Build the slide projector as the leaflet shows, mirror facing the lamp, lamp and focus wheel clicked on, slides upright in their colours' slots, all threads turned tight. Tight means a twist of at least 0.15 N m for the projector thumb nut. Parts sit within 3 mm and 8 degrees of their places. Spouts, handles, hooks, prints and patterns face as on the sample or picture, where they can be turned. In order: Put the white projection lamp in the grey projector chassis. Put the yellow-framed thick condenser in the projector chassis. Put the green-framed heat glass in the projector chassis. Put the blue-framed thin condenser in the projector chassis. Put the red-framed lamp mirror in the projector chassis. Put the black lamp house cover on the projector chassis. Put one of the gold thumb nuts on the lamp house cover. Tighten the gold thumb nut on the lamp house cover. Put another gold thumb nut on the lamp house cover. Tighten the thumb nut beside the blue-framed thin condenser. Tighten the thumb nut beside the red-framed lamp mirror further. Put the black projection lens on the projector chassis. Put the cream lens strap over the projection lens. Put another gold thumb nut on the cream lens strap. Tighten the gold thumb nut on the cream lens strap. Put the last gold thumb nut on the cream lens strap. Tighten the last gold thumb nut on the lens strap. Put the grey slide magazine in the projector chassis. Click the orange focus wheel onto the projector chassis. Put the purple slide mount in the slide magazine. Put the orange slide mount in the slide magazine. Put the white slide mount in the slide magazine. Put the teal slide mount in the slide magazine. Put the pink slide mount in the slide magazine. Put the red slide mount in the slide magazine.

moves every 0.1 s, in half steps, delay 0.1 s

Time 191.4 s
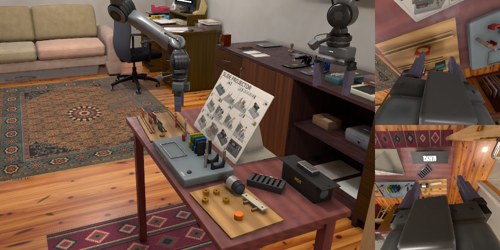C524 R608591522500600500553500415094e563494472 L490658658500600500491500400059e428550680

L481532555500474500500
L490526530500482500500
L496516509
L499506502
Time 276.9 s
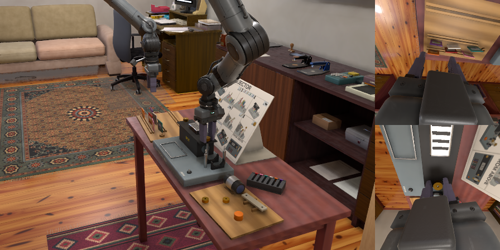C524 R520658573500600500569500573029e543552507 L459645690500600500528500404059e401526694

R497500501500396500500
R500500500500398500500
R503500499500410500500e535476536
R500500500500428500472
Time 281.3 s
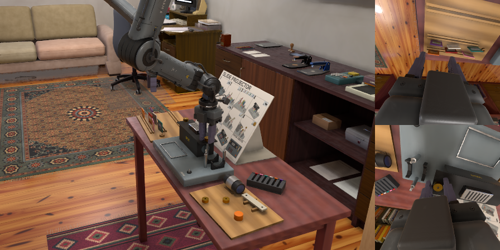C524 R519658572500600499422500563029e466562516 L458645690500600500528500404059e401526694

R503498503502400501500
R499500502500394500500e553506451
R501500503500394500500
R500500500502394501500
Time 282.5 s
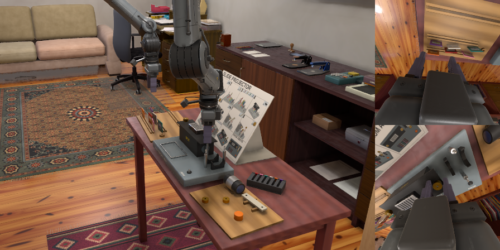C524 R519658573500600501517501401029e506562495 L459645690500600500528500404059e401526694

R503500499500396500500
R500500500500396500500
R499500502500396500500
R500500500500396500500
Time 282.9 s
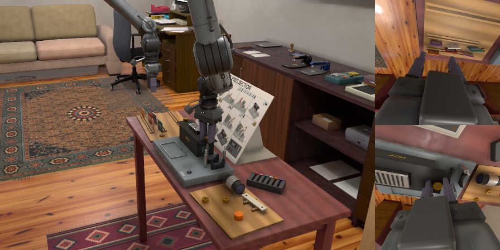C524 R519658573501600501583500444029e522559497 L459645690500600500528500404059e401526694

R500500500499396502500e568482524
R500500500499394502500
R501500503500396500500
R498500499500396500500
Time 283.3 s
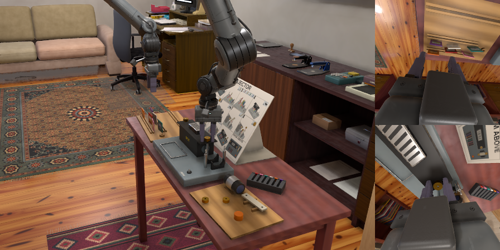C524 R519658573500600501598500521029e535555503 L459645690500600500528500404059e401526694

R498500499500396500500
R502500501500396500500
R500500500500396500500
R500500500500396500500e544474540
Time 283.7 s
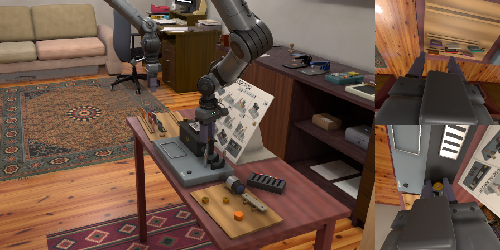C524 R519658573500600500553500585029e545550509 L459645690500600500528500404059e401526694

R499500502500396500500
R502500501500410500500
R498500499500428500472
R498500499500456500500
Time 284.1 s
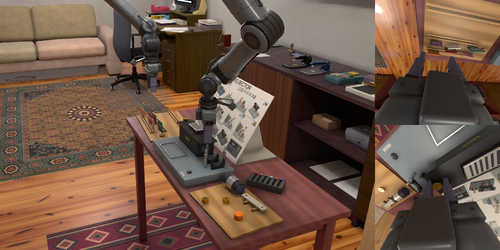C524 R519658573500600500490500599029e551546516 L459645690500600500528500404059e401526694

R500500500499488502500
R500500500499526502500
R500500500500558500500
R500500500500586500500
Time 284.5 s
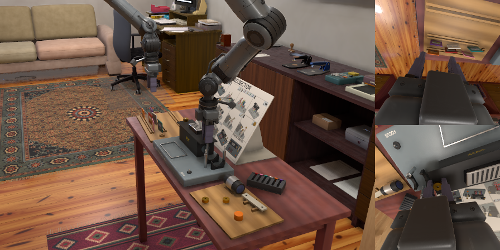C524 R519658573499600500485500599022e551547515 L459645690500600500528500404059e401526694

R500500500500602500500
R500500500500608500500
R500500500500608500500e459522468
R500500500500610500500
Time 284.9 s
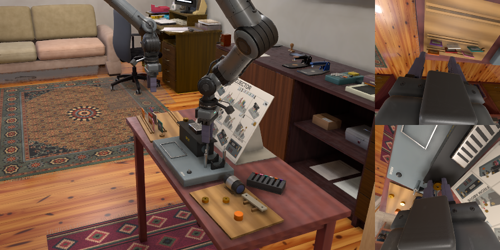C524 R519658573500600500558500582022e542552507 L459645690500600500528500404059e401526694

R500500500500608500500
R500500500500608500500
R500500500499608502500
R498500499499608502500e443518476
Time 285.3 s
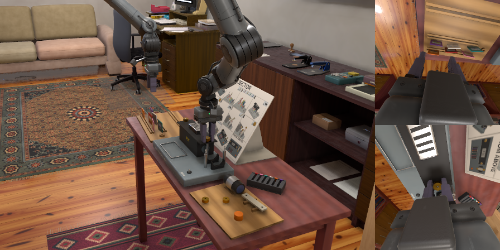C524 R519658573500600501597500523022e534556502 L459645690500600500528500404059e401526694

R498500499499608502500
R498500499499610502500
R498500499499608502500
R498500499499608502500
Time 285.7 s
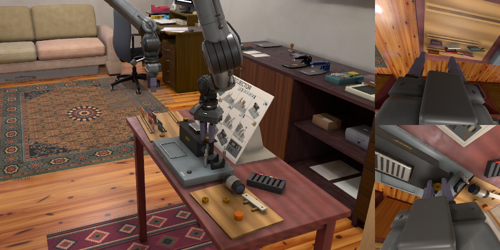C524 R520658573500600500582500443022e520560497 L459645690500600500528500404059e401526694

R498500499502608501500e430512492
R497500501502608501500
R497500501501608503500
R497500501501608503500e430506508
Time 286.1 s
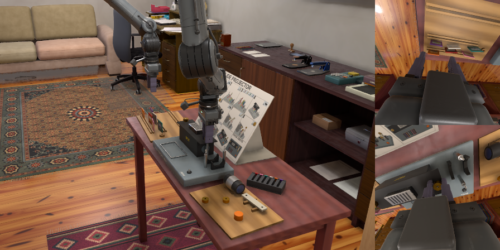C524 R520658573501600500503500400022e500563495 L459645690500600500528500404059e401526694

R497500501500608500500
R497500501500608500500
R497500501502608501500
R497500501502608501500e439502527
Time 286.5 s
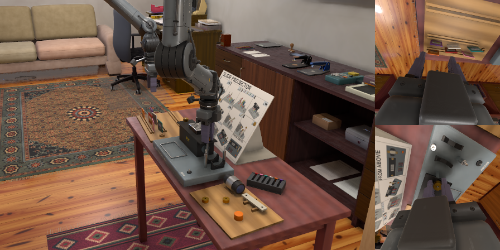C524 R520658573500600500436500423022e489563497 L459645690500600500528500404059e401526694

R499500502500608500500
R499500502500608500500
R498500504500608500500e447496545
R500498506500608500500
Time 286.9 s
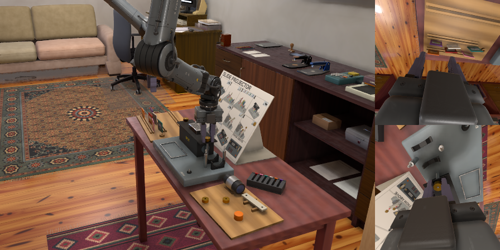C524 R519658572500600500400500506021e474563507 L459645690500600500528500404059e401526694

R500498504502606501500
R500498504500594500500e446490573
R500500504500576500500e465490557
R502500505500546500500
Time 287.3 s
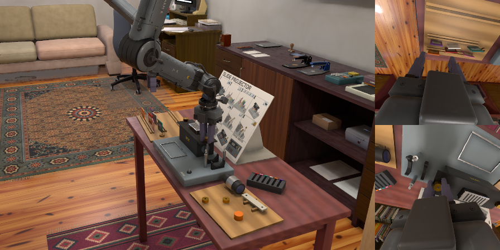C524 R519658572499600500424500565022e465561517 L458645690500600500528500404059e401526694

hold
hold
hold
R503498503500514500500e502502496
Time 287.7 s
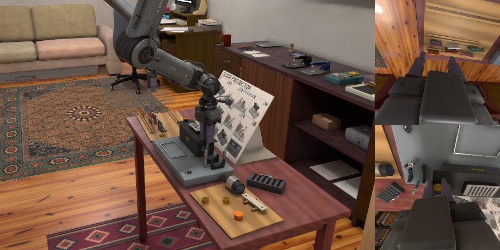C524 R519658573499600500439500579022e463561521 L459645690500600500528500404059e401526694

R503498503500526500500e502502496
R501498503501530498500e500500500
R502498501501528498500
R500498500500518500500
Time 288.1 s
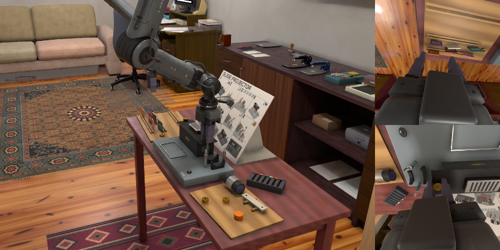C524 R519658573500600500453500588022e463561521 L459645690500600500528500404059e401526694

hold
hold
hold
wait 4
R500498500500504500510e504502491
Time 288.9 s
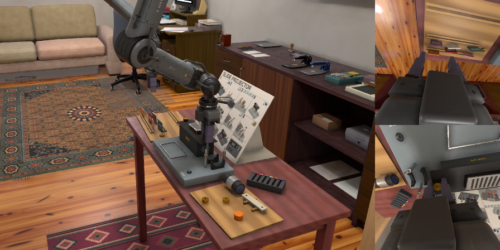C524 R519658573500600500458500591021e462560522 L459645690500600500528500404059e401526694

R500498500500500500507
R500498500500474500500e502500494
R500498500500444500500e501500498
R502498501500420500500
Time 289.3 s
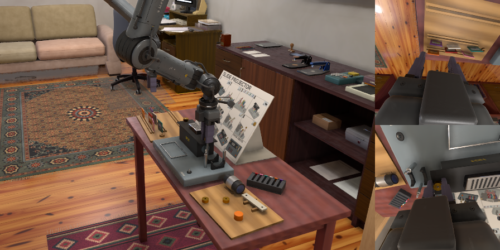C524 R519658573500600500448500585030e463561520 L459645690500600500528500404059e401526694

R500500500500404500500
R502500496500396500500
R500500500502396501500
R499500502502396501500
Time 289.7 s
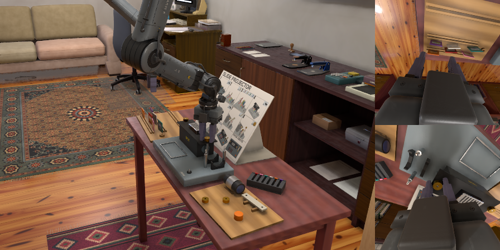C524 R519658573500600500404500528028e471563509 L459645690500600500528500404059e401526694

R500500500500398500500e552504452
R501500498500398500500
R501500498502400501500
R499500502502414501500
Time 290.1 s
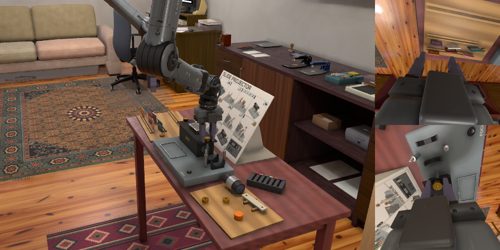C524 R519658573501600500408500460028e480563502 L459645690500600500528500404059e401526694

R499500502500432500472
R502500501500458500500
R500500500e510500496
R497500501501516503500e495500502
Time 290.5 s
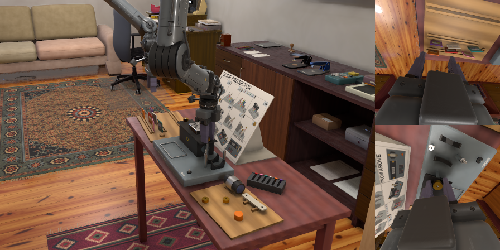C524 R519658573500600500441500419028e488563498 L459645690500600500528500404059e401526694

R500500500500542500500
R500500500500562500500
R500500500500574500500
R500500500500578500500
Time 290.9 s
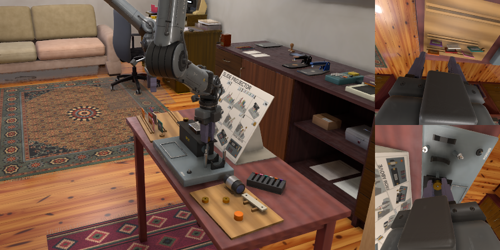C524 R519658573500600500422500437022e484563499 L459645690500600500528500404059e401526694

R500500500500576500500
R500500500500566500500
R500500500498552499500
R498500499498532499500
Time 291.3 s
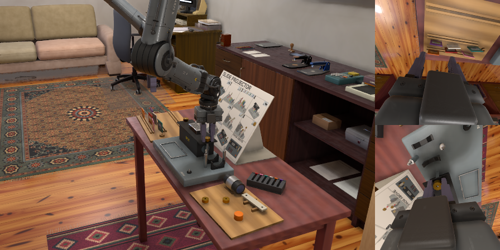C524 R519658573500600501400500491022e474563506 L459645690500600500528500404059e401526694

R498500499500514500500
hold
hold
R498500499499502502510
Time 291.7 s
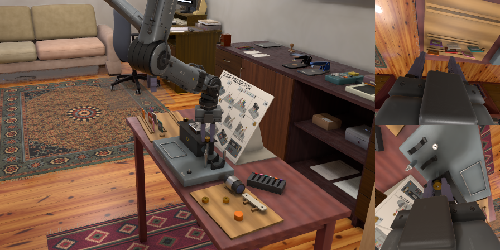C524 R519658573500600500400500500022e473563507 L459645690500600500528500404059e401526694

R498500499499500502508
hold
hold
R502498501500502500500
hold
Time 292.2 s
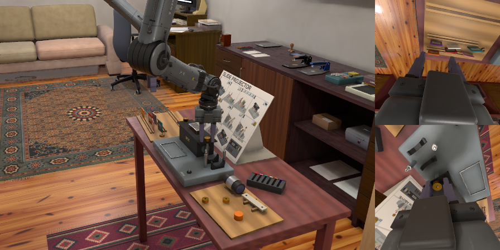C524 R519658573500600500400500500030e473563507 L459645690500600500528500404059e401526694

hold
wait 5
R500502500
hold
hold
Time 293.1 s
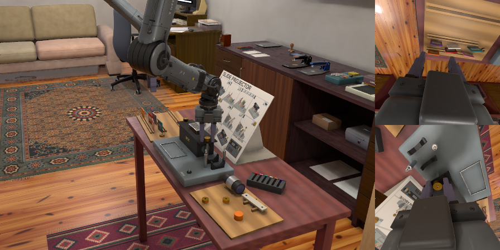C524 R519658573500600500400500501030e473563507 L459645690500600500528500404059e401526694

hold
R500500500500472500500e520502482
R500500500500442500500
R503500499500420500500
R499500502502406501500
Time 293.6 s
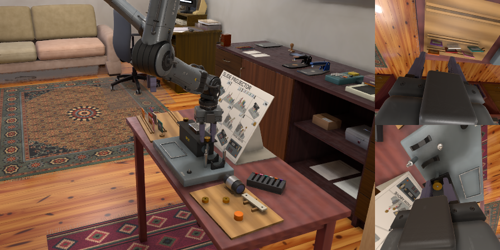C524 R519658573500600500404500472030e479563502 L459645690500600500528500404059e401526694

R499500502502402501500
R500500500500402500500e557498472
R502500501500400500500
R503500499500400500500
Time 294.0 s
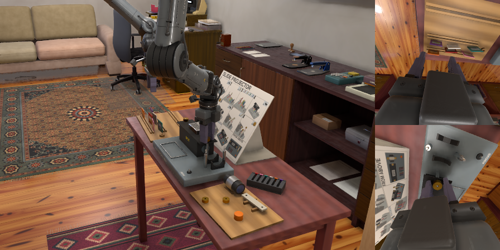C524 R519658573500600500449500414030e492563497 L458645690500600500528500404059e401526694

R498500499502402501500
R498500499502402501500e562496491
R500500500500402500500
R502500501500402500500
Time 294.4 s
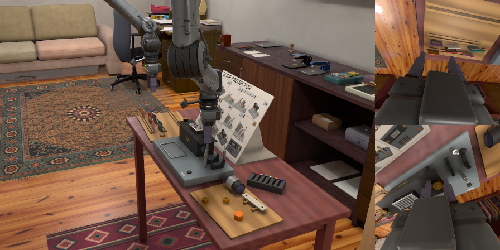C524 R519658573501600501523501403030e505562495 L458645690500600500528500404059e401526694

R499500502499402502500
R500500500499402502500e568488513
R500500500500400500500
R502500501500402500500
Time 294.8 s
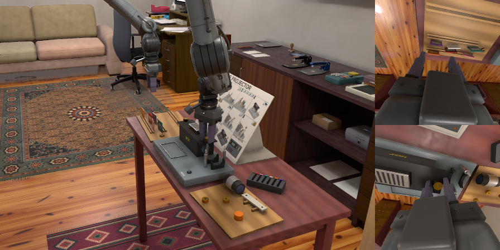C524 R519658573500600501584500445030e520559497 L458645690500600500528500404059e401526694

R499500502500402500500
R500500500500402500500
R500500500500402500500
R500500500500404500500
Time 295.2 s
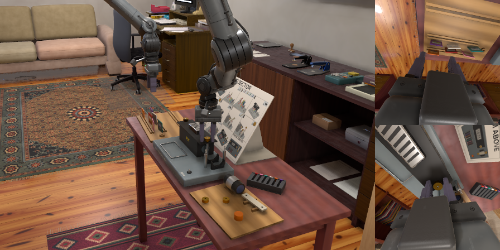C524 R519658573500600501598500518030e533556501 L459645690500600500528500404059e401526694

R500500500500416500500
R500498500499432502500
R500480500499462502500
R498460504500486500503e516490498
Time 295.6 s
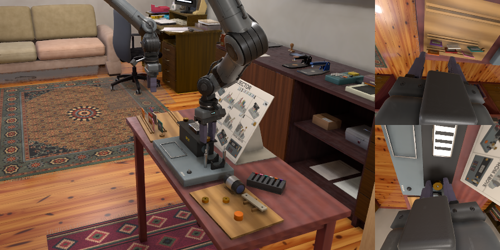C524 R519657573499600500572500569030e540553505 L459645690500600500528500404059e401526694

R493444512500488500500
R489438528500480500500
R483448545500472500500
R478464558500466500500
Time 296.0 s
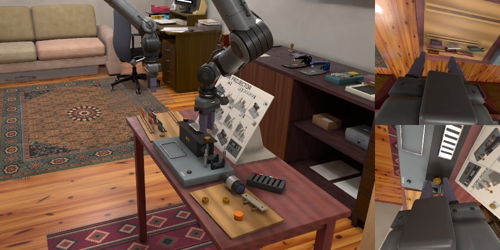C524 R518647576499600501565500576033e542552506 L459645690500600500528500404059e401526694

R472480567500464500500
R472492568498464499500
R472498568498466499500
R471504570500466500500
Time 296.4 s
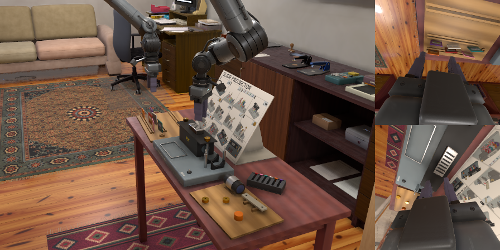C524 R512641592500600500539500592033e540555525 L459645690500600500528500404059e401526694

R472510568500464500500
R472512568500464500500
R472512568500466500500
R472514567502466501500
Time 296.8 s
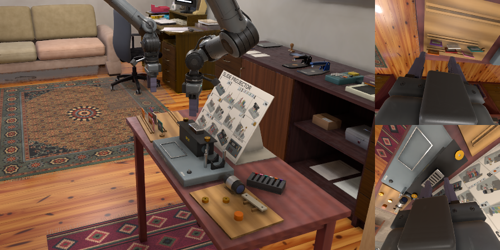C524 R506643605500600500517500599033e538555538 L459645690500600500528500404059e401526694

R474520563502466501500
R476522557501468498500
R483522541500476500500
R491520522500484500500
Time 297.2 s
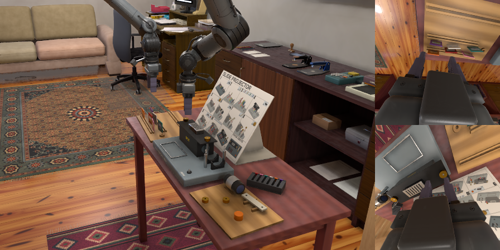C524 R501647619500600500491500600033e533553554 L459645690500600500528500404059e401526694

R498514506500492500500
hold
hold
hold
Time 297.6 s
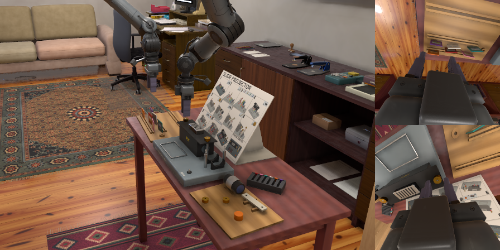C524 R499650622500600500483500599033e530552558 L459645690500600500528500404059e401526694

R501508498
R501518498501500498500
R500524500
R500526500
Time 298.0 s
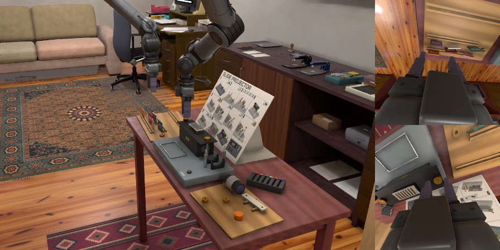C524 R500652621500600500483500599033e530552558 L459645690500600500528500404059e401526694

R500524500
R500520500
R500512500
hold
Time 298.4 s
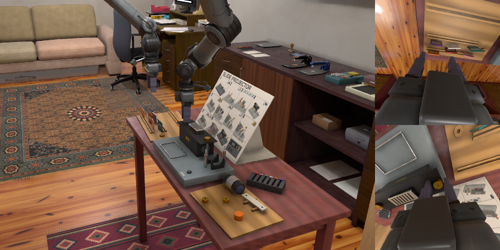C524 R499658621500600500483500599033e528552560 L459645690500600500528500404059e401526694

hold
R500500500500500500467
hold
hold
hold
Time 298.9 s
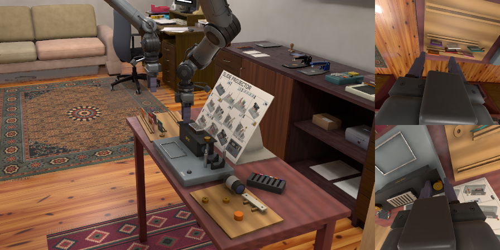C524 R499658621500600500483500599029e528552560 L459645690500600500528500404059e401526694

hold
hold
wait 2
R500500500500526500500
R500500500500556500500
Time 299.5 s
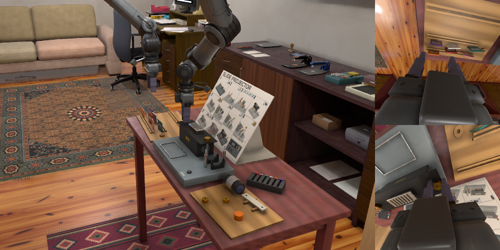C524 R499658622500600500486500599021e528552560 L459645690500600500528500404059e401526694

R500500500500576500500
R500500500500588500500
R500500500502596501500
R500500500502596501500
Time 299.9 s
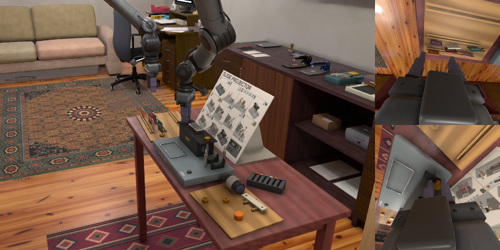C524 R500658621501600500552499585021e522558552 L459645690500600500528500404059e401526694

R500500500500596500500
R500500500500596500500
R500500500502584501500
R500500500500568500500
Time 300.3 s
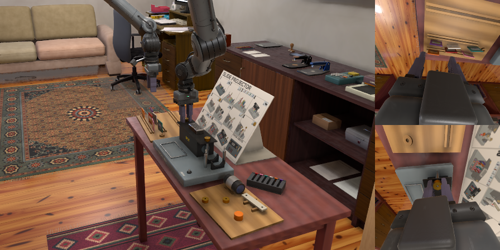C524 R499658621501600500592499540022e516562547 L458645690500600500528500404059e401526694

R500500500500540500500
hold
hold
R499500502500514500500
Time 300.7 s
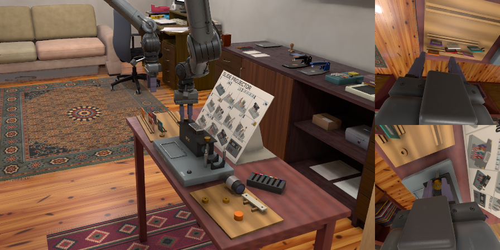C524 R499658621501600500599499517022e512563544 L459645690500600500528500404059e401526694

R499500502500526500500
R502500501500530500500
R500500500500528500500
R500500500500518500500
